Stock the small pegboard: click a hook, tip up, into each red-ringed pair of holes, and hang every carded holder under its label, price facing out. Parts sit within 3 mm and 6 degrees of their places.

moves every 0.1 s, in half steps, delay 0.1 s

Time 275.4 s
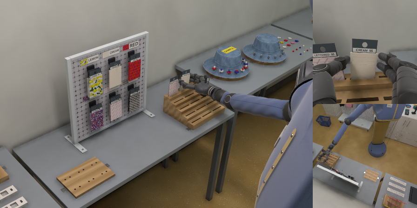C534 R558784746433505574574512567076t500447677i515545678m485545678e661730590

Ri500495500m500495500
Ri500495500m500500499
Rt500501500i500499500m500499500
Rt500505499i500498499m500497499
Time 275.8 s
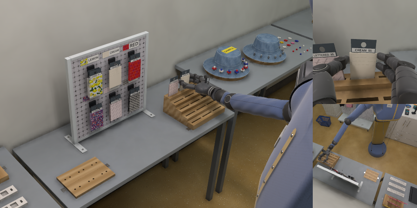C534 R558784746433505574574512567074t500446677i515542679m485543678e661730590

hold
Ri500497499
Rt500504500m500496500
Ri500496500
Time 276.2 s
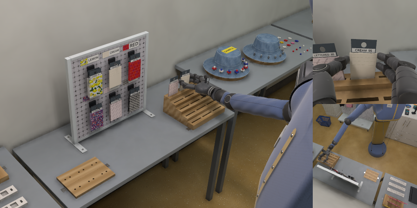C534 R558784746433505574574512567073t500447676i515542678m485543678e661730590

hold
hold
hold
hold
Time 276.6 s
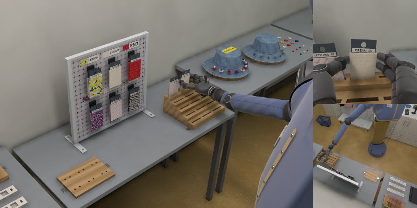C534 R558784746433505574574512567073t500447676i515542678m485542678e661730590

R501494496
hold
hold
hold
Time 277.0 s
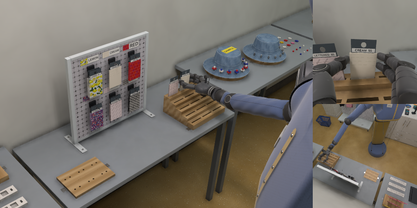C534 R558784746433505574574512567073t500447676i515542678m485543678e661730590

hold
hold
R500482497
R500464497
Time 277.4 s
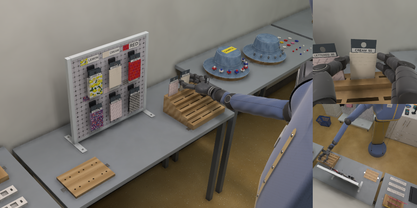C534 R558783746433505574574512567073t500447676i515542678m485543678e661730590

R502440497e523476513
R502420497e532470515
R495410503e517482508
R485416509e498488509
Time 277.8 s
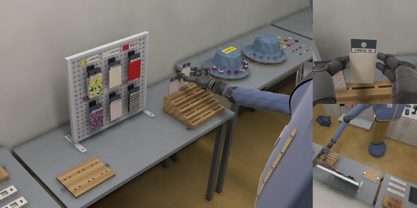C534 R557768746433505574574512566073t500447676i515542678m485542678e670725592

R474428510
R464444500
R448462469
R435472441e495516491
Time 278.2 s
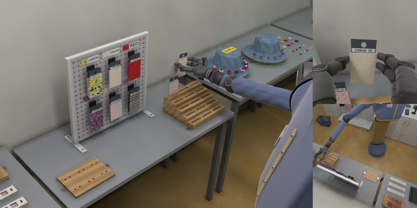C534 R551756747433505574574512566073t500447676i515542678m485542678e669723593

R429474426e494520488
R424472422e488522486
R421474422e480524487
R422476425e477526487
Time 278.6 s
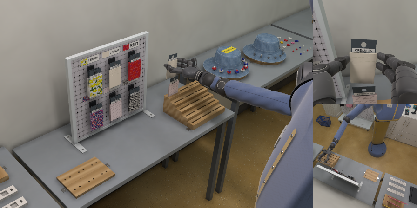C534 R532751729433505574574512566073t500447676i515542678m485542678e669728589

R423478424e474526487
R424476422e473526489
R425474420503498500500e472524488
R428472420e470524486
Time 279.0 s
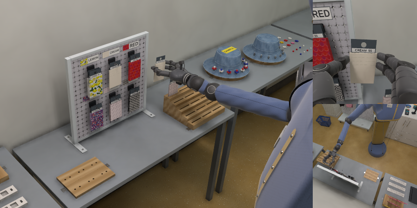C534 R515747712433505574574511566073t500447676i515542678m485542678e664734586

R429474416506498499500e468526485
R432474415e467528487
R433474417506500499500e464526487
R430474414506498499500e458526485
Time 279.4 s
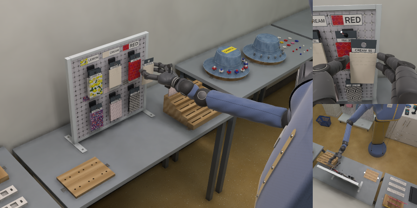C534 R499742694433503574574509567073t500447676i515542678m485542678e658739583

R432474415506498499500e457528484
R433474417506500499500e454528484
R436474419506500499500e452526483
R441474423506498499500e454524481
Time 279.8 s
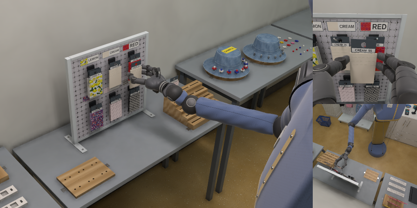C534 R486738678433502574574506567073t500447676i515542678m485542678e651744580

R451480436e461520485
R461484449503498500500e466516488
R475486465503500500500e475510493
R486490479
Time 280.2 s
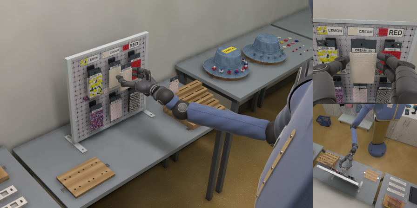C534 R475734665432500574574503568073t500447676i515542678m485542678e641750575

R496494489
R499496494
hold
hold
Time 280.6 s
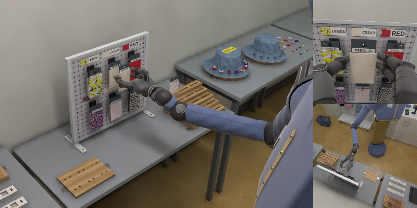C534 R474734664432500574573503568073t500447676i515542678m485542678e640750575

hold
R495496503
R486496512501502498500
R479498519
R476502524501502498500
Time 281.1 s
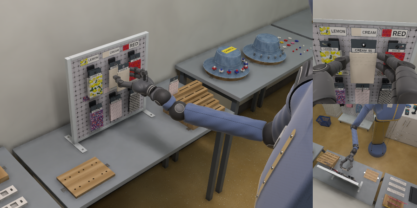C534 R472734666433500574574502567073t500447676i515542678m485542678e636750575

R477504523501502498500e467494512
R478504521
R480502522
R479502519
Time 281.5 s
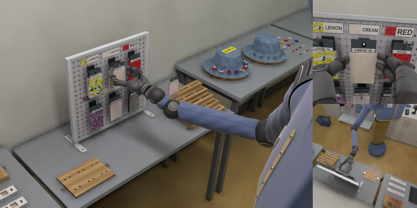C534 R466736672434500575575501566073t500447676i515542678m485542678e629749577

R484502513
R491500508
hold
Rt500503500i500498499m500497499
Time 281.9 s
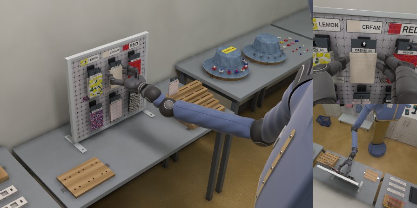C534 R463737676434500575575501566073t500447676i515542678m485542678e626749577

Rt500501500i500499500m500499500
Rt500499500i500501500m500501500
R500496497t500498500i500502500m500502500
Rt500497500i500504500m500504500
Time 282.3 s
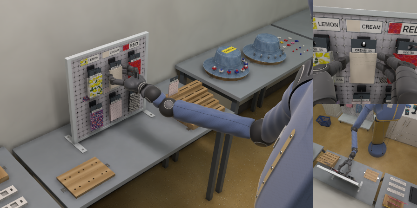C534 R463737676434500575575501566074t500446676i515543678m485543678e626749577

Rt500496500i500505500m500505500
Rt500495500i500511500m500511500
Rt500498500m500509500
Rt500501500
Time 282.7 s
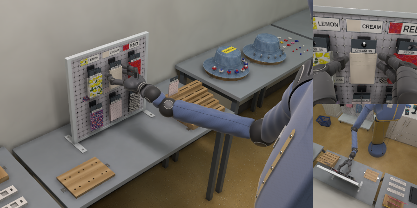C534 R463737676434500575575501566083t500442677i515548678m485548678e626749577

hold
Rt500502500
hold
hold
R510494487
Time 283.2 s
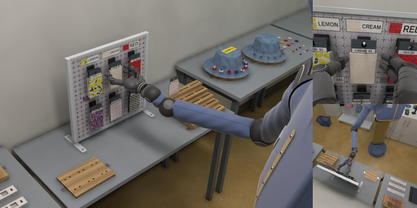C534 R463737676434500575575501566089t500443676i515554678m485554678e626749577

R520494478
R535494462e539502495
R550494453e555502492
R563502466e564500490
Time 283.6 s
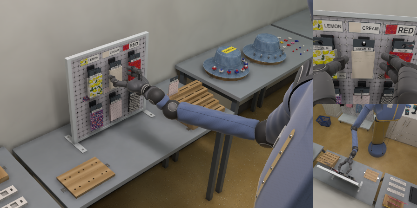C534 R470736668433501575575501567089t500443676i515554678m485554678e635750576

R573514489499500502500e570496492
R578530518498500503500t500504500i500498500m500497500e571490497
R579538539499500504500t500502500m500498500e564486502
R577542551499500504500t500503500m500497500e560482504
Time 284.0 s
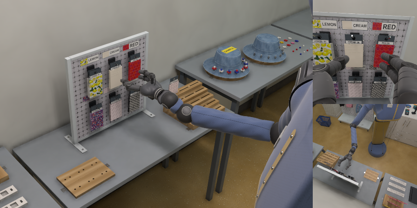C534 R487743671433500574574504567085t500445677i515553678m485553678e650748575

R577542554498500503500t500501500m500500499e556480503
R577540551498500503500t500501500m500501500e552482503
R578540549498500503500t500499500m500501500e549482503
R577540551498500503500e542484502
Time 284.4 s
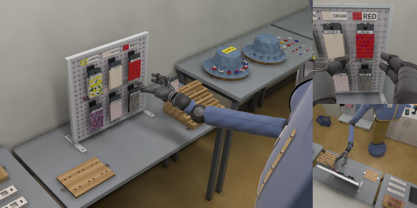C534 R504753684433500574574507567084t500446677i515553678m485553678e663744576

R574540551498500503500e537484501
R576542552498500503500e532486502
R576540552498500503500e527488501
R574542551498500503500e520488501
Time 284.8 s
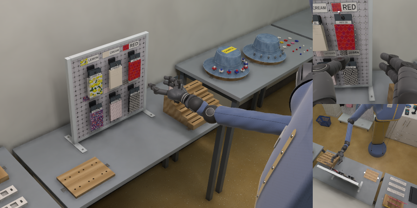C534 R520763696432500574573510567085t500445677i515553678m485553678e671740576

R571544551e513490503
R569548555499500502500
R566550555
R560548553
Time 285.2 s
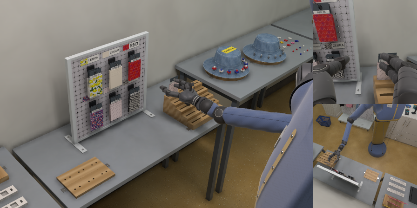C534 R535774709432500573573512568085t500445676i515553678m485553678e673739576

R554544548e484498510
R546534539e484496513
R536526529
R524516519
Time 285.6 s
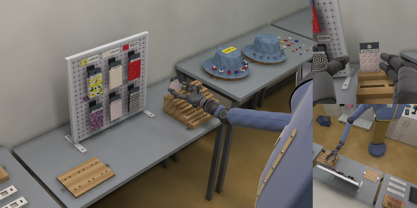C534 R546783718432500573573512568085t500445676i515553678m485553678e671738578

R514506511
R508500503
hold
hold
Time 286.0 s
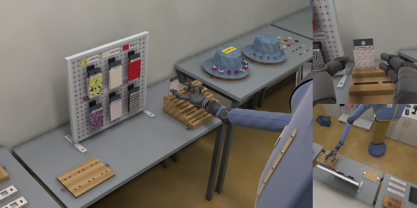C534 R547785720432500573573512567085t500445676i515553678m485553678e671738578

hold
hold
R495496503
R488496508
R482496514
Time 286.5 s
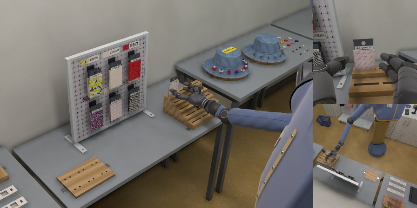C534 R546784721432500573573512568085t500445676i515553678m485553678e670739578

R481498518
R479496519
R482496519
R487492513
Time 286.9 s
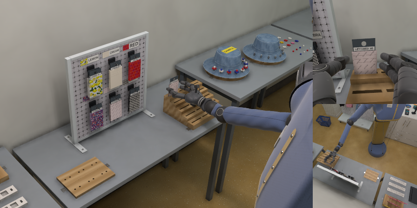C534 R541785726432500573573512568085t500445676i515553678m485553678e662739581

R492494507
hold
hold
hold
hold
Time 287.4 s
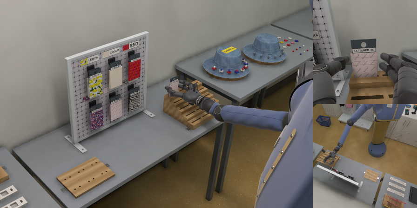C534 R540785727432500573573512567085t500445676i515553678m485553678e660739582

hold
Rt500505500i500495500m500495500
hold
Rt500505500i500495500m500495500
Rt500505500i500495500m500495500
Rt500505500i500495500m500499500
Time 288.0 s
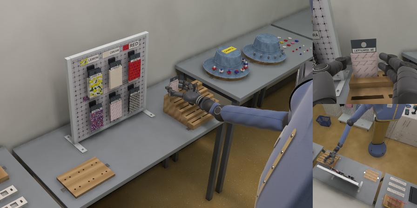C534 R540785727432500573573512567077t500450677i515549678m485550678e660739582

Rt500499500i500495500
Rt500499500i500499500
Rt500503500i500498500m500497500
Rt500506500m500496500
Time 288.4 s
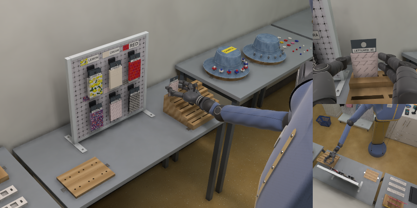C534 R540785727432500573573512567074t500450677i515545678m485549678e660739582

hold
Ri500497500
Ri500497499
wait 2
R501482498
R501466498e507486513
